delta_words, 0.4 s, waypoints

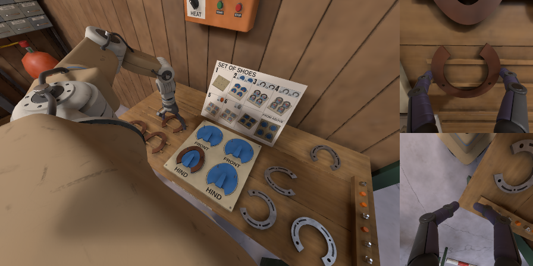R 425 499 -125, 0 100 0, 11 0 99, 27, tips 0 -22 146, 0 21 146. L -147 581 545, 0 100 0, -86 0 51, 126, tips 0 72 145, 0 -74 146. Base. Head 49 51. Camera 597, 0 78 63, 100 0 0

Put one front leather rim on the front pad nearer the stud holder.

R near 1 tipaway 0 close 1t500501499i500499500 L up 1 close 16t500482504i500531506 B500499500
